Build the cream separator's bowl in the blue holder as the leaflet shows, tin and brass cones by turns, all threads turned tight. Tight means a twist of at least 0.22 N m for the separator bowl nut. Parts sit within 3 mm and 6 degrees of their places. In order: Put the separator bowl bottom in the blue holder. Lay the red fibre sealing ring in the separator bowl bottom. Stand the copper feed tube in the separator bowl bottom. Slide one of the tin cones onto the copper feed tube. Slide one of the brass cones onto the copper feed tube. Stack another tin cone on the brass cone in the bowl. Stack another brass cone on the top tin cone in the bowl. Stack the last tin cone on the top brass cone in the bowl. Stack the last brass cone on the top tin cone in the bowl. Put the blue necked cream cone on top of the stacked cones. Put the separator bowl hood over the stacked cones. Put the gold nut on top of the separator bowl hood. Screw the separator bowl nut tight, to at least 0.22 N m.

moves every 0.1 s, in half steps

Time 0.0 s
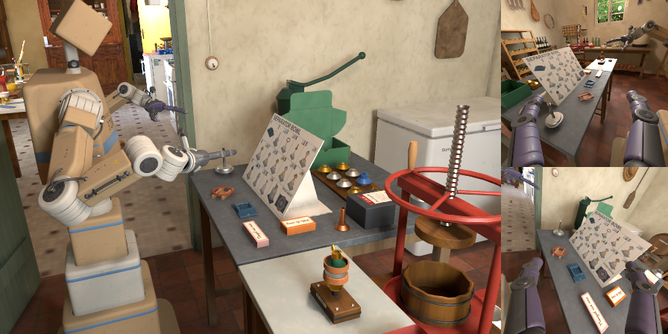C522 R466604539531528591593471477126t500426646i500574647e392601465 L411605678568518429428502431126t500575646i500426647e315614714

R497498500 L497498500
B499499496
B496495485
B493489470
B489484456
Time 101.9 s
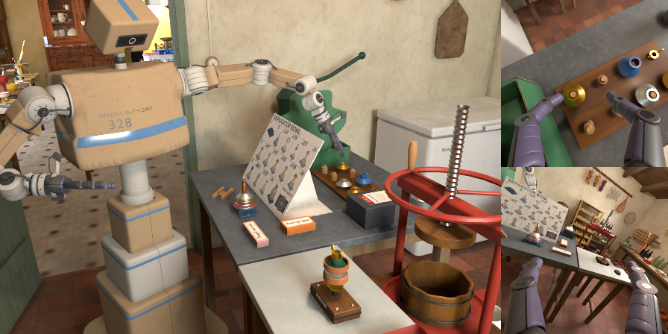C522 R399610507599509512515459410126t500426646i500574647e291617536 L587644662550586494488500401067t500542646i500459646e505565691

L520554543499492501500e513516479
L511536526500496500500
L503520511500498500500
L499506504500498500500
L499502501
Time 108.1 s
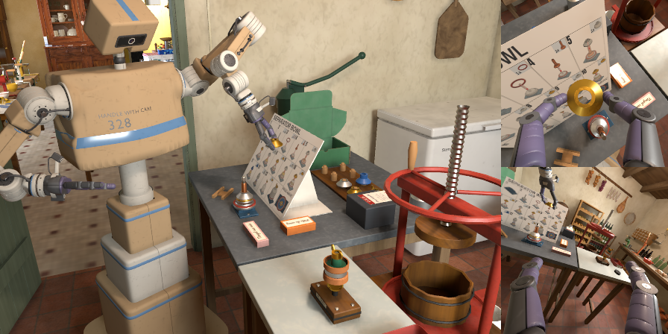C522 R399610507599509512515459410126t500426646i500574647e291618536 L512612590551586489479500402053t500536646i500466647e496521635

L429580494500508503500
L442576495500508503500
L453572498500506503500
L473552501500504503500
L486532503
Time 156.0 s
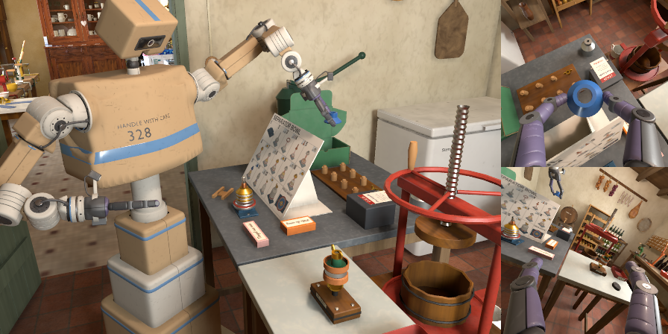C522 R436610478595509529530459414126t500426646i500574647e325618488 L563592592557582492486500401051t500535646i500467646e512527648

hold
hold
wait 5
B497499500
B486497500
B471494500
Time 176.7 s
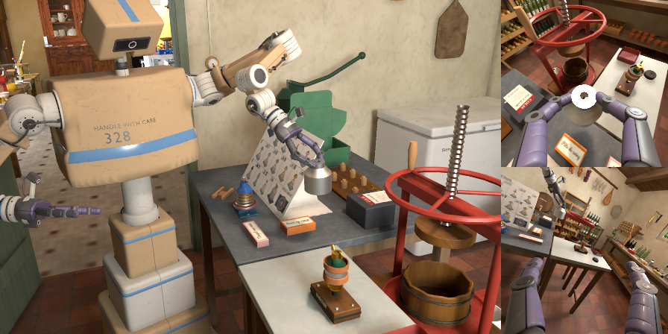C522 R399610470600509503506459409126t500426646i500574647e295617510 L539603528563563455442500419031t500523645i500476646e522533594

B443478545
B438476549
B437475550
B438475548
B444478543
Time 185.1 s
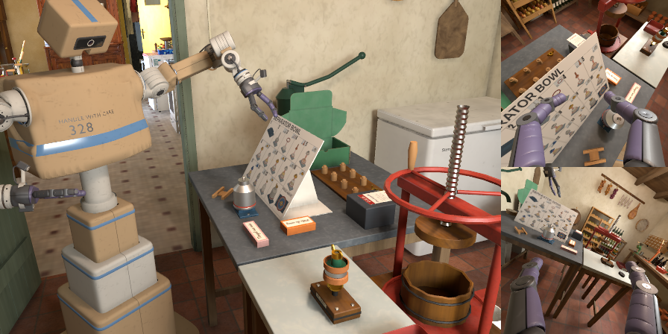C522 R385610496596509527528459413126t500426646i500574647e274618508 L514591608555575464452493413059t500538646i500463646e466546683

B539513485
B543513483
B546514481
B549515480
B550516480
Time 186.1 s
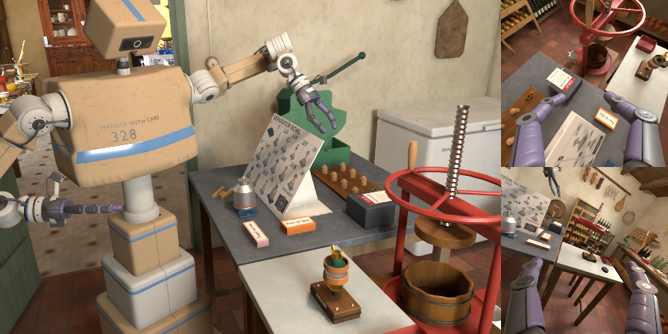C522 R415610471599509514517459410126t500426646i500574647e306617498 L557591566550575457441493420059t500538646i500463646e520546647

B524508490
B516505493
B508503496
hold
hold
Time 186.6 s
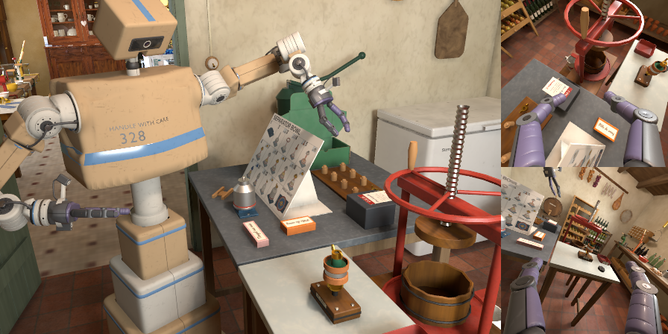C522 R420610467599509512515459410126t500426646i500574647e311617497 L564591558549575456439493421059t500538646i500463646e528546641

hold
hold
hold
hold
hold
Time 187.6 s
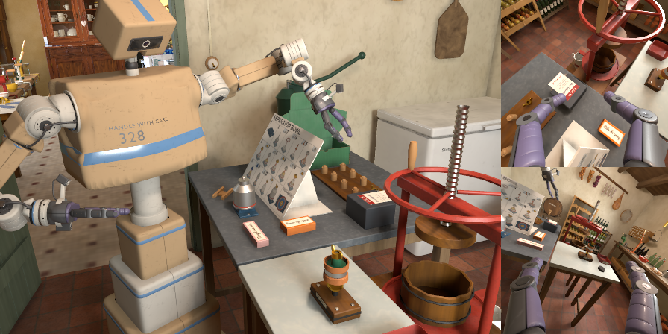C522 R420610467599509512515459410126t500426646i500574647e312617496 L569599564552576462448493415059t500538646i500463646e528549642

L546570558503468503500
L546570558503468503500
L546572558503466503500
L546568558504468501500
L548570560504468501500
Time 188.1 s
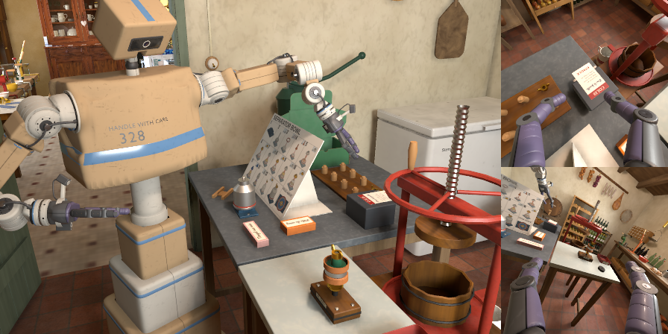C522 R420610467599509512515459410126t500426646i500574647e311617496 L582618580558579481475495403059t500538646i500463646e529557644

L546570558501468501500
L548572560501466501500
L546568558504468501500
L546568555503468503500
L548570557503468503500
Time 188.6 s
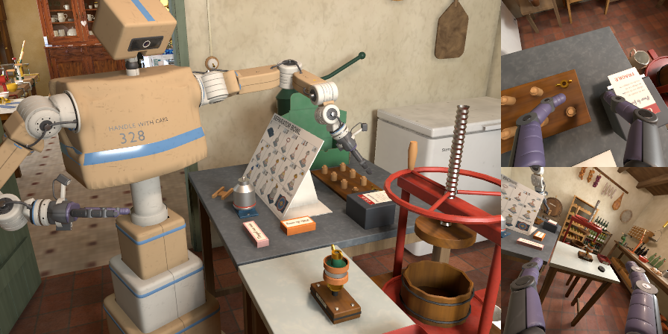C522 R420610467599509512515459410126t500426646i500574647e311617496 L595638595559581501505497400059t500538646i500463646e531561640

L546568555501470501500
L541560550501472501500
L532550541501476501500
L523534526501484501500
L513518516501490499500
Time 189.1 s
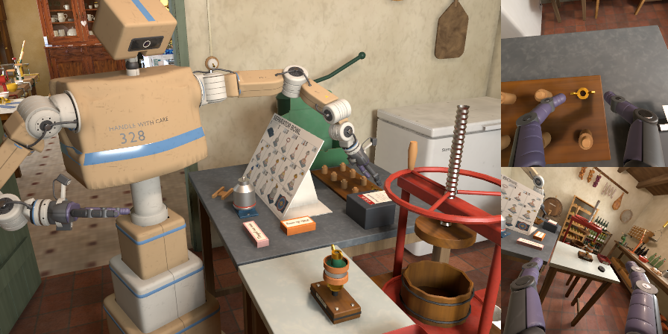C522 R420610467599509512515459410126t500426646i500574647e311617496 L606653607555582515528500404059t500538646i500463646e534566630

L506506509
L500502506500498500500
hold
hold
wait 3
L497494500
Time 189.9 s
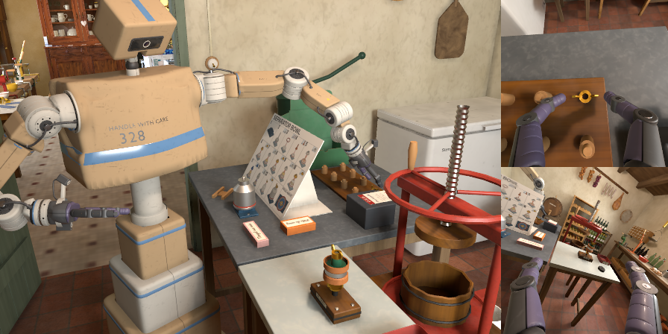C522 R420610467599509512515459410126t500426646i500574647e311618496 L607654608555582517530500405059t500538646i500463646e535567629

hold
hold
hold
L500506500
L500514500
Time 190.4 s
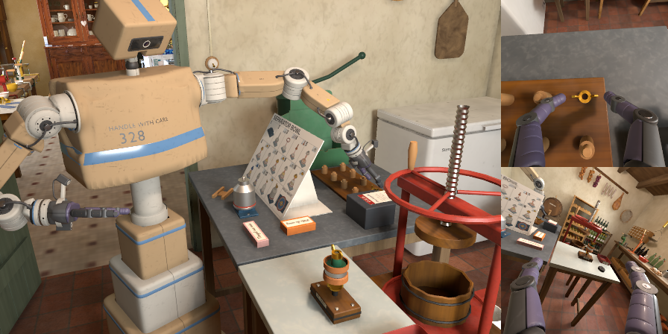C522 R420610467599509512515459410126t500426646i500574647e311617496 L607655608555582517530500405059t500538646i500463646e535567628

L503524500
L503532500500498500500e502526482
L501528501e501528484
L500518503e500520492
L499508501e499510499
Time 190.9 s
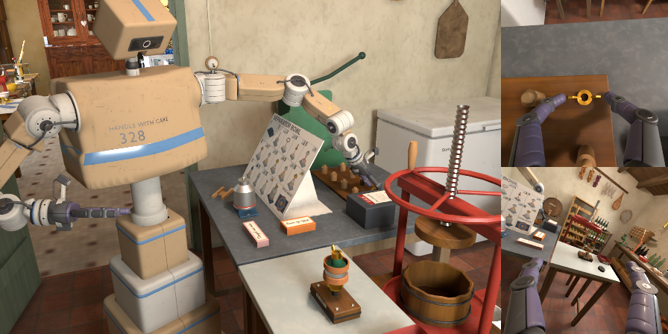C522 R420610467599509512515459410126t500426646i500574647e311617497 L608662609554582518531500405059t500538646i500463646e535572625

hold
hold
Lt500494500i500506500
Lt500499500i500502500
Lt500494499i500509499
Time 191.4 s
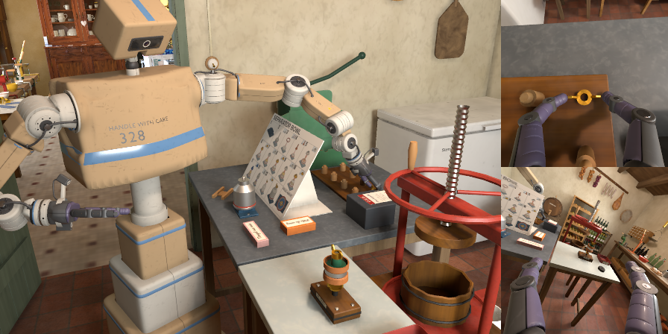C522 R420610467599509512515459410126t500426646i500574647e311617497 L608663608554582517531500405053t500536646i500466646e535573625

Lt500495500i500505500
hold
Lt500501501i500500501
Lt500496499i500509499
Lt500490498i500517496
L499494501t500485496i500521494
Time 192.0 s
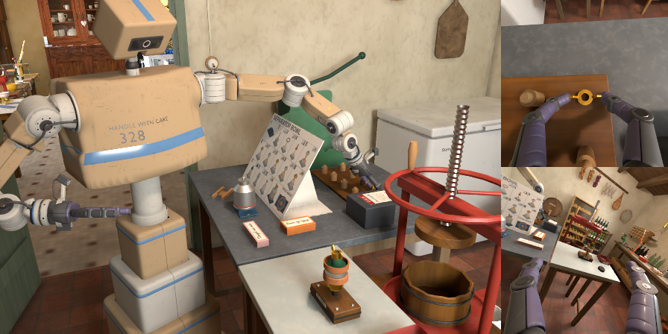C522 R420610467599509512515459410126t500426646i500574647e311617497 L608663609554582517531500405044t500532646i500471646e535573625

L499480499500502500500
L494462494500504500500t500484496i500521494
L485438482500508500500
L478418466499512501500
L469416446500518503500
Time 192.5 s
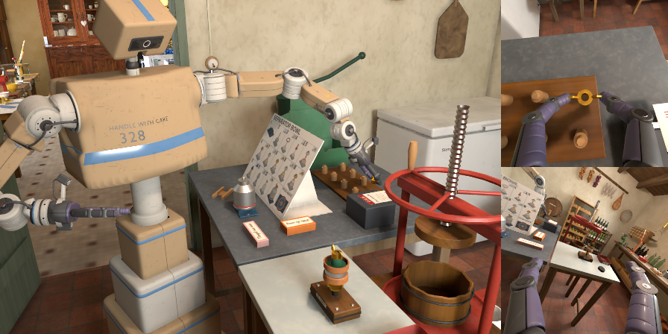C522 R420610467599509512515459410126t500426646i500574647e311617497 L605649603555582513524499403043t500531646i500471646e534567630

L461424429500520503500
L455434418500520503500
L450442409501520504500
L448450408501520504500
L447458406500520503500
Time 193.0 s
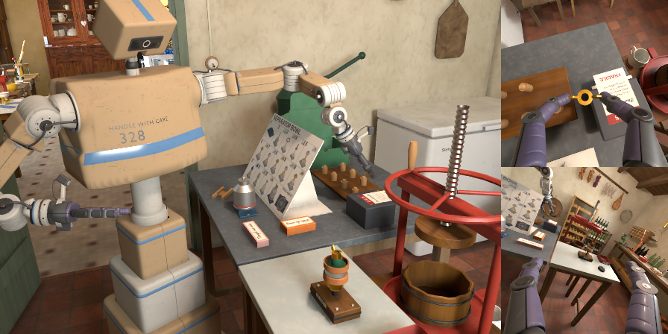C522 R420610467599509512515459410126t500426646i500574647e312617496 L593634581555584503505500400043t500531646i500471646e535560627

L444460404499520504500
L444466406500518506500e502470439
L441468406501520504500e498458432
L440468408500520503500e493456433
L437468413500520503500e490462439
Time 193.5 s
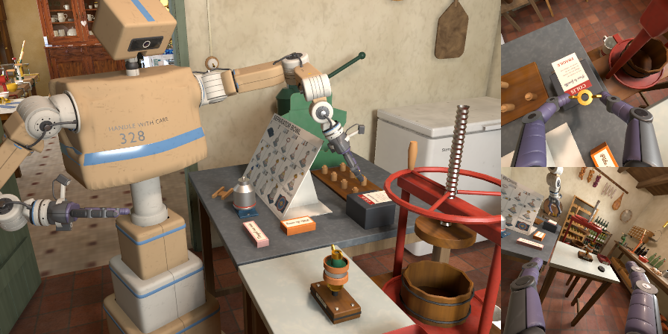C522 R420610467599509512515459410126t500426646i500574647e311618496 L579627558552585495489500401043t500531646i500471646e535552612

L430470415500520503500e485458436
L421472423500522503500e482460439
L415474429500522503500e480464449
L417480447500520503500e480466460
L422484461500520503500e480468466
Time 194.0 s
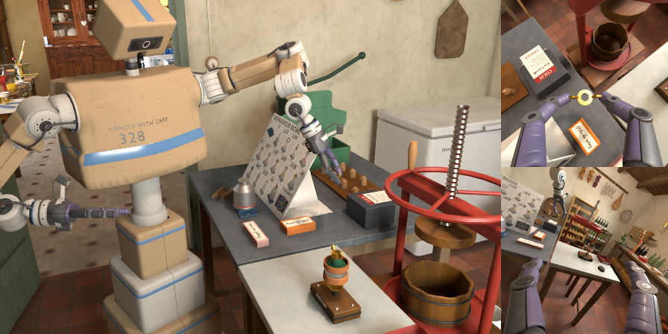C522 R419610467599509512515459410126t500426646i500574647e311618497 L557620538548586484469500405043t500531646i500471646e530542598

L441490480500514503500
L460494491500508503500
L480496497
L492498500
hold
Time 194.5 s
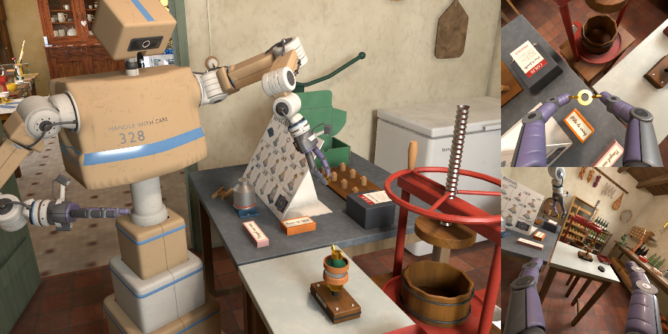C522 R419610467599509512515459410126t500426646i500574647e311617497 L549620535546587482464500407043t500531646i500471646e528539595

hold
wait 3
L501498504
hold
hold
hold
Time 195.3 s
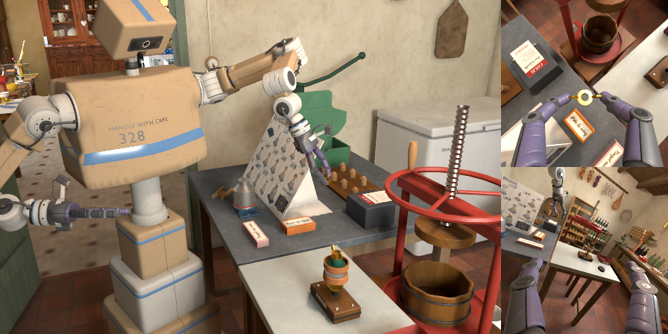C522 R419610467599509512515459410126t500426646i500574647e311617497 L550620535546587482464500407043t500531646i500471646e528539595

B497500500
B488498500
B475497500
L493494507 B462495500
B450494500
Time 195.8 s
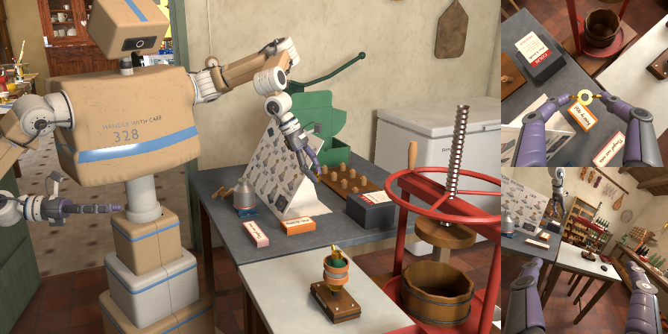C522 R411610475599509512515459410126t500426646i500574647e304617503 L541620543546587482464500407043t500531646i500471646e521539602

B442492500
B437492500
B435491500
B435492500
B441492500
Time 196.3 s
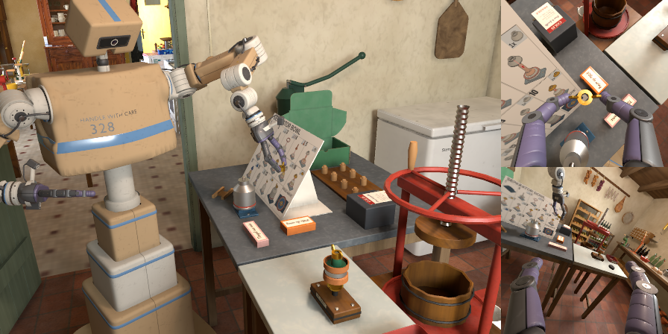C522 R386610498599508512515459410126t500426646i500574647e280617525 L516620566546587482464500407043t500531646i500471646e497539623

B449493500
B459494500
B471496500
B484498500
hold
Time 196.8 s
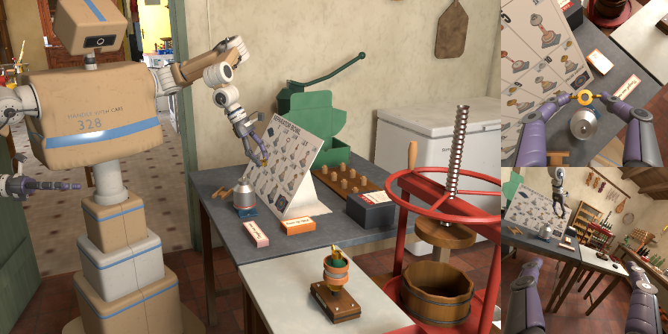C522 R374610508599508512514459410126t500426646i500574647e266618537 L504620577547587482464500407043t500531646i500471646e483539636

hold
hold
hold
hold
hold
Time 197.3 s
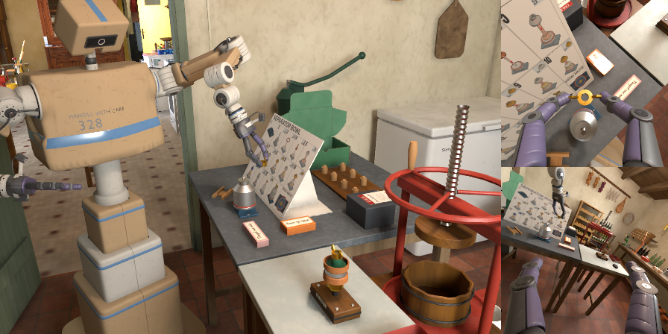C522 R374610508599509512514459410126t500426646i500574647e266617537 L504620576546587482464500407043t500531646i500471646e483539636

hold
hold
hold
hold
L489504508499502499500
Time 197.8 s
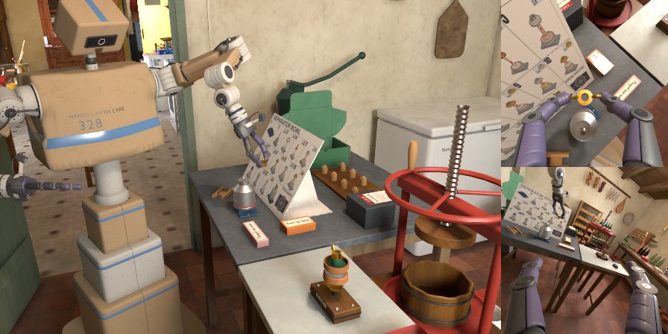C522 R374610508599509512515459410126t500426646i500574647e266617537 L504620576546587482464500407043t500531646i500471646e483539636

L476512515497506497500
L457524525497510494500
L442536532497514492500
L438538534497516492500e497502486
L442534532496514493500e493494479
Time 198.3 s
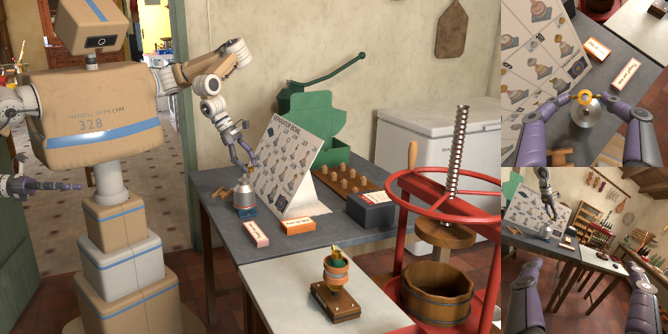C522 R374610508599509512515459410126t500426646i500574647e266617537 L492628583549583474454500411043t500531646i500471646e484541636

L459522524496508496500e494500480
L476514515499506499500e496502487
L489506508e497504492
L494502506
hold
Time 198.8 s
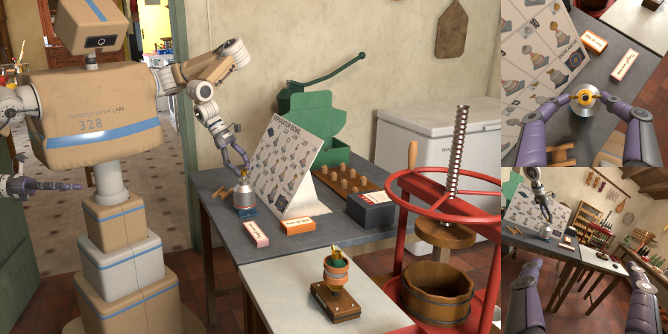C522 R374610508599509512515459410126t500426646i500574647e266617537 L487631586550582471451500413043t500531646i500471646e483541633

hold
hold
L499502501
L499508501
L499512501
L499510501
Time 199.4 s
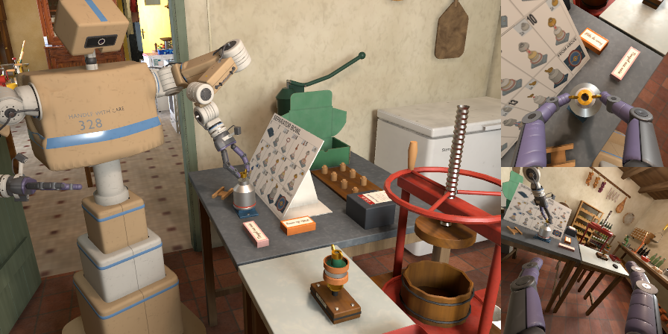C522 R374610508599509512515459410126t500426646i500574647e266617537 L487634585550582472451500413043t500531646i500471646e483542632

hold
L499500504
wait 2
Lt500489498i500516496
Lt500496499i500506499
Lt500501500i500499500
Lt500503500i500497500
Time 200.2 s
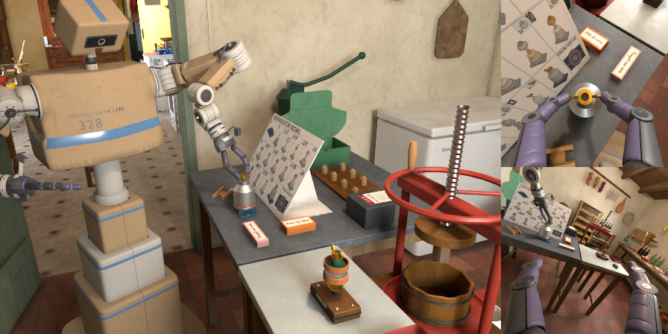C522 R374610508599509512515459410126t500426646i500574647e266617537 L487634586550582472451500413045t500532646i500471646e483543631

Lt500503500i500496500
hold
hold
Li500498500
L500496500
L500484500501500501500
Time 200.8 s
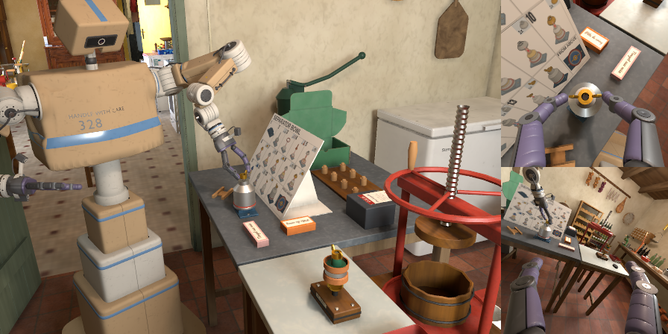C522 R374610508599509512515459410126t500426646i500574647e266617537 L487634585549582472451500413052t500535646i500466646e483543632

L500472500503496508500t500494500i500506500
L501466501496476521500t500488500i500512500
L503466500487450535500t500488500
L504476501481426544500t500492498i500512497
L504484501481412549500t500497500i500503500
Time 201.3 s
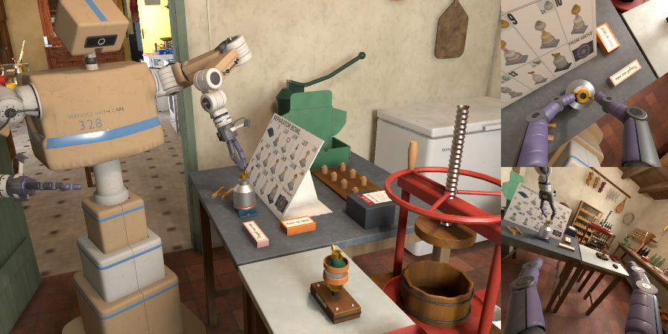C522 R374610508599509512515459410126t500426646i500574647e266617537 L487627585535592481491483402027t500523645i500479645e484539640

L503494500486406548500t500490497i500514496e503504508
L504498499491400548500t500500501i500498502
L504502499498402541500t500492498i500512497
L503504500501400535500t500505502i500493502e500512477
L501502501503400528500e494502475
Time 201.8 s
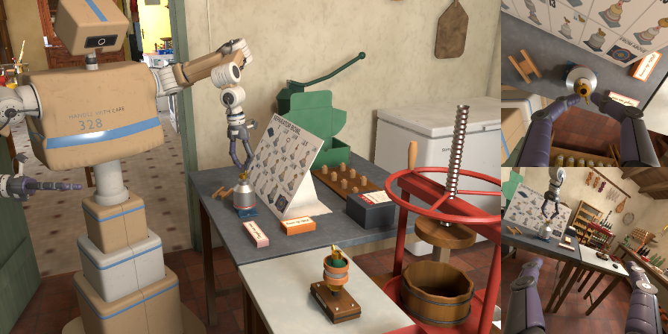C522 R374610508599509512515459410126t500426646i500574647e266617537 L488628585508600496576492435018t500519645i500484645e485541639

L501502501503400520500
L501500501501398513500i500496501e499506484
L500500503501396507500e497500489
L500498503500396503500
L500498503500396500500e500504497
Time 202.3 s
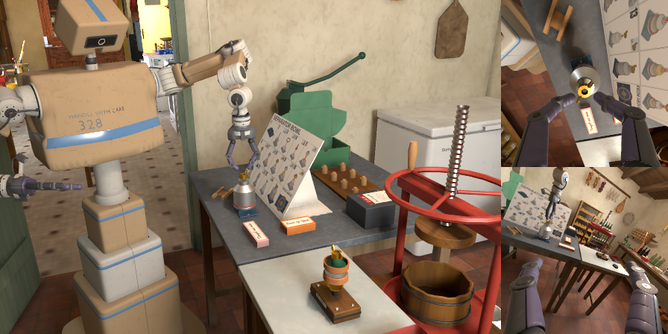C522 R374610508599509512515459410126t500426646i500574647e266617537 L488628585500600500598500522028t500522646i500478646e484542636

L500498503500398500500e497496494
L499498501500398500500
L497496503500398500500e500502497
L499498504500396500500e499500496
L500498503500398500500
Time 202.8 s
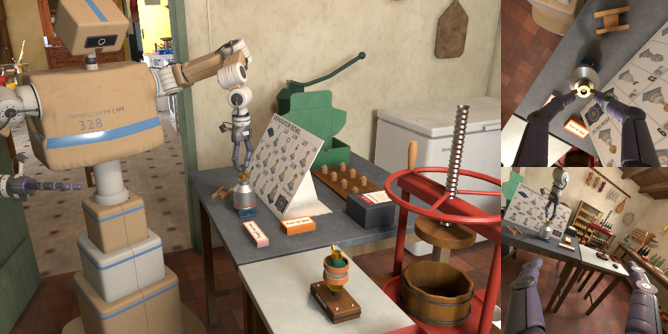C522 R374610508599509512515459410126t500426646i500574647e266617537 L488628585500600500541500591028t500522646i500478646e484541636

L499498501500396500500e500504494
L499506501500396500500e499500496
L499510501499402499500
L500508503499440499500
L500502503500478500500
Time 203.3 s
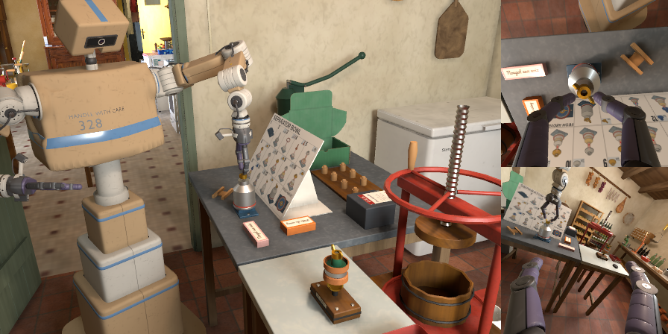C522 R374610508599509512515459410126t500426646i500574647e266618537 L488630585500600500469500595028t500522646i500478646e484543636

L500498503500496500500
hold
hold
L500508503500546500500
L501516501500592500500e496496490
L500512503500614500500e493488490
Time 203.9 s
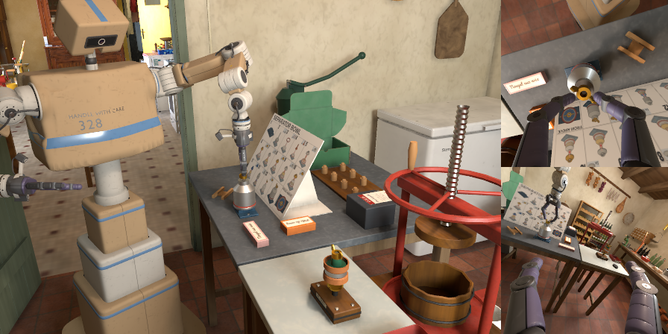C522 R374610508599509512515459410126t500426646i500574647e266618537 L488632585500600500500500600028t500522646i500478646e484543635

L499502501500616500500
L499498501500616500500
L500498503500616500500e499500496
L500498503500614500500
L500498503500616500500e501506499
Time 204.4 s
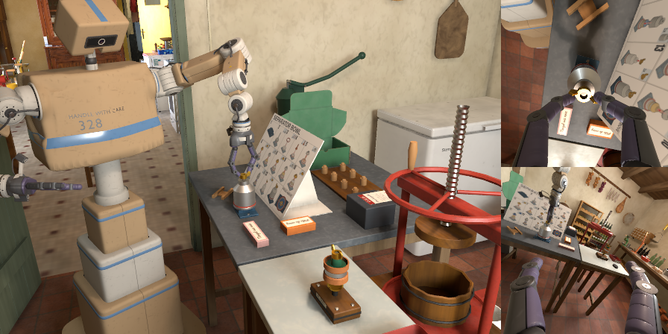C522 R374610508599509512515459410126t500426646i500574647e266618537 L488633585500600500586500551029t500523646i500478646e483541635

L499498501500616500500
L499498504500614500500e501504499
L499498504500616500500
L499498504500618500500e500502497
L500498503500616500500
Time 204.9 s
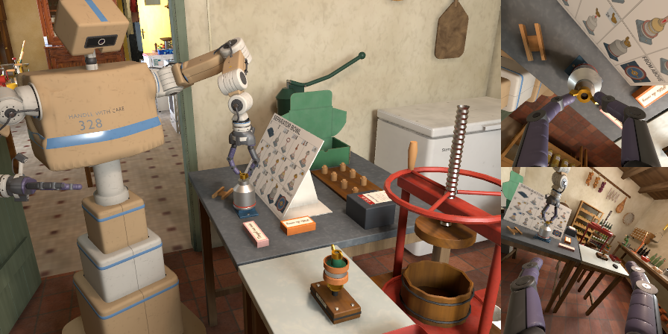C522 R374610508599509512515459410126t500426646i500574647e266617537 L488633585500600500588500452029t500523646i500478647e483541635

L500498503500616500500e500502497
L500498503500614500500i500501500e501506496
L500498503500616500500
L500498503500616500500e500502497
L500498503500616500500
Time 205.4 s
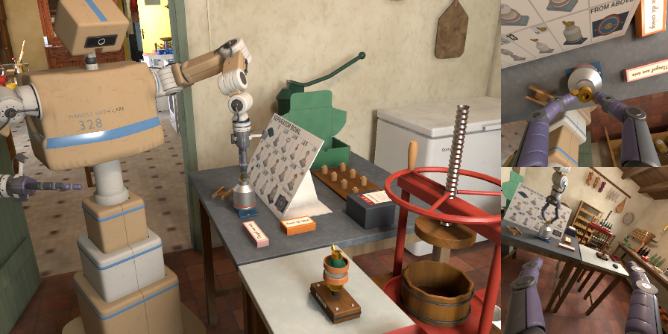C522 R374610508599509512515459410126t500426646i500574647e266617537 L488633585500600500503500400028t500523646i500478647e483541635

L500498503500618500500
L499498501500616500500e500502497
L499498501500616500500
L500498503499614501500e501506499
L500498503499616501500t500499499
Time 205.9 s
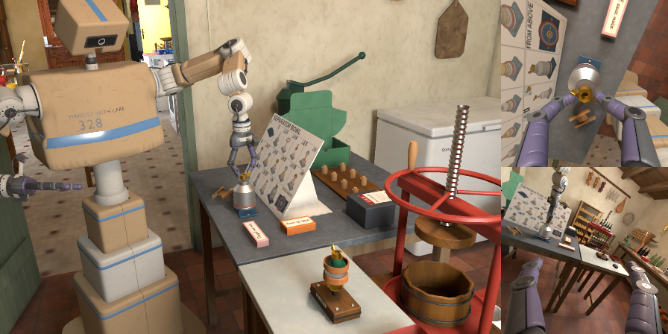C522 R374610508599509512515459410126t500426646i500574647e266617537 L488633585500600500415500448028t500523646i500478647e483541635

L499498504500600500500
L497492503500518500500
L499488501500432500500
L500484503500386500500t500499500
L500482503500378500500t500500501e501504501
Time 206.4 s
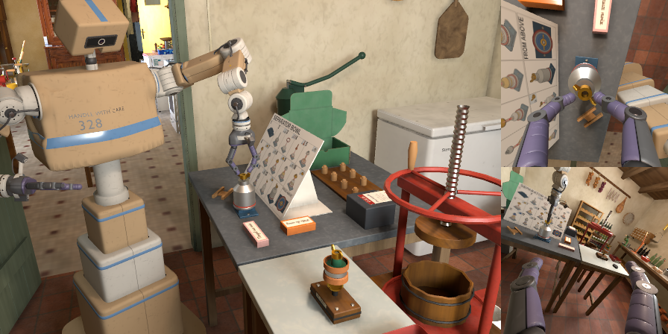C522 R374610508599509512515459410126t500426646i500574647e266618537 L488631585500600500416500445027t500522645i500478647e484541635

L500482503500376500500e501502501
L499484501500378500500e503506500
L499490501500376500500e500502497
L499496504500378500500e499500496
L499496504500376500500
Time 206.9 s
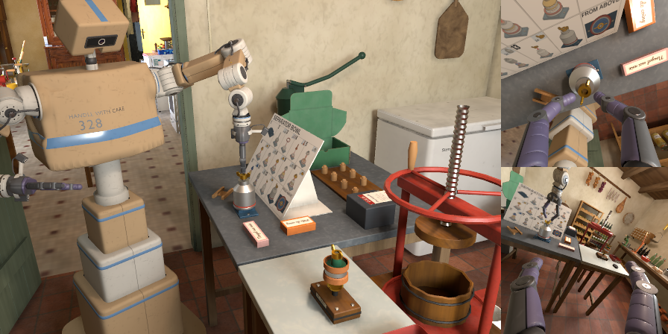C522 R374610508599509512515459410126t500426646i500574647e266618537 L488629585500600500513500401027t500522646i500478647e484542636

L499498501500376500500e499500496
L499500501500378500500
L499498501501378499500e497496494
L500498503500376500500
L500500503500376500500e500502497
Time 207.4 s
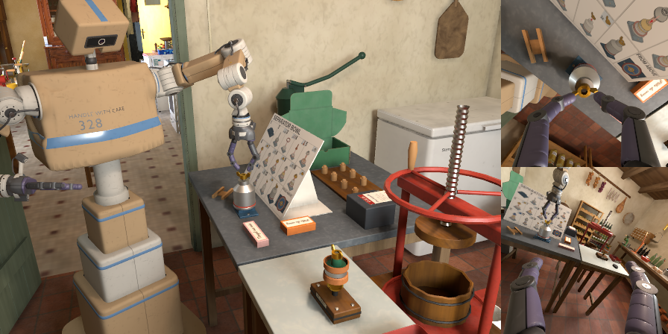C522 R374610508599509512515459410126t500426646i500574647e266617537 L488629585500600500594500467027t500522646i500478647e484542636

L500508503500374500500e500504494
L499514501500392500500e501510493
L499518501500476500500e500508492
L500516503500566500500e500504494
L500508503500614500500
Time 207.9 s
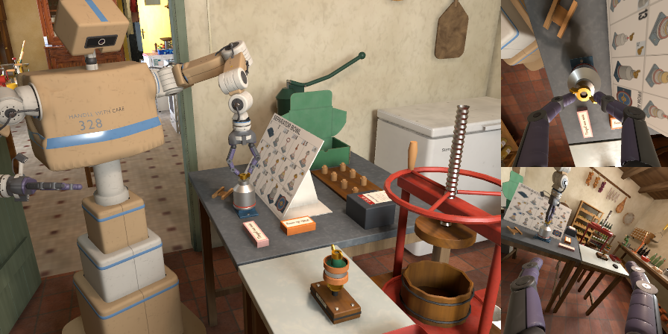C522 R374610508599509512515459410126t500426646i500574647e266617537 L488633585500600500599500511028t500522646i500478647e484543635

L499502504500624500500
L499500504500624500500
L499498504500624500500
L500498503500624500500e499498499
L500498503499624501500i500499500
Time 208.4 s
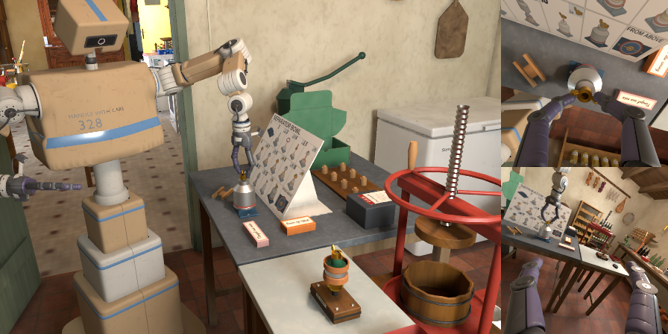C522 R374610508599509512515459410126t500426646i500574647e266617538 L488633585500600500554500416028t500523646i500478647e483541634

L500498503499624501500e501504501
L500498503500624500500
L500498503500624500500e500504497
L499496501500626500500t500500499i500501500
L499498501500626500500e500502497
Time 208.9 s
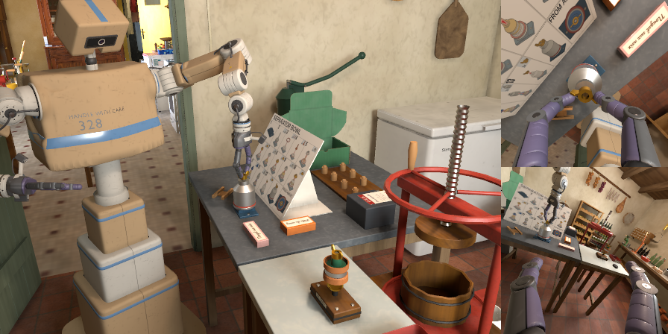C522 R374610508599509512515459410126t500426646i500574647e266618537 L488633585500600500449500414029t500523646i500477647e483541634

L499498501500624500500
L500498503499622501500
L499496504499608501500t500499500
L499492504500526500500i500501500
L500488503500436500500
